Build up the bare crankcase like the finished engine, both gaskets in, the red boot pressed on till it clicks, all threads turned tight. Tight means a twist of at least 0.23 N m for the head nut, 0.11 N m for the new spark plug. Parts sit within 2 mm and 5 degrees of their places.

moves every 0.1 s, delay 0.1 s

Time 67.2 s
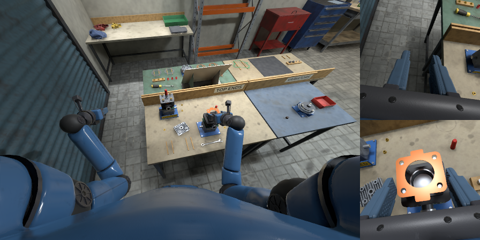C556 R558660369485566574598500520082e555654253 L390635357488562578599500515034e432652263 E500556

R500504500
R500503500
R500503500500500501500
R500503500
hold
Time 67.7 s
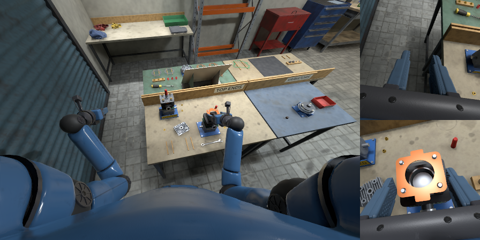C556 R558663369485566574598501520082e555654252 L390635357488562578599500515034e432652263 E500556

hold
hold
R500505500
R500511500
R500514500
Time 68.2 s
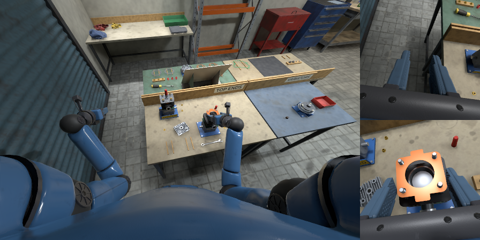C556 R558665369485566573598501520082e554654252 L390635357488562578599500515034e432652263 E500556

R500514499499500499500
R501511499
R500507500500500500500
R500503500
hold
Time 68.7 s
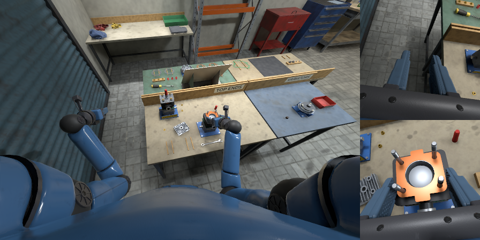C556 R558671369485567573598500520082e554654250 L390635357488562578599500515034e432652263 E500556

hold
R500500500500500500512
hold
hold
hold
hold
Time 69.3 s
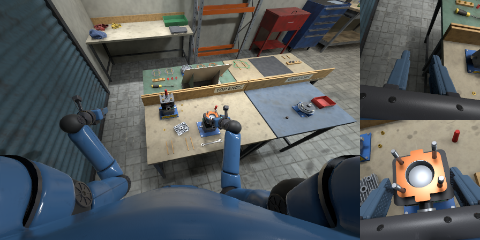C556 R558671369485566573598500520094e554654250 L390635357488562578599500515034e432652263 E500556

hold
R501496496 L504502500500501500540
R502491491 L511505501500503500540
R503484484 L522511503500506500540
R505477478 L536518505500510500540
R514471477500502500500 L547524506500513500536
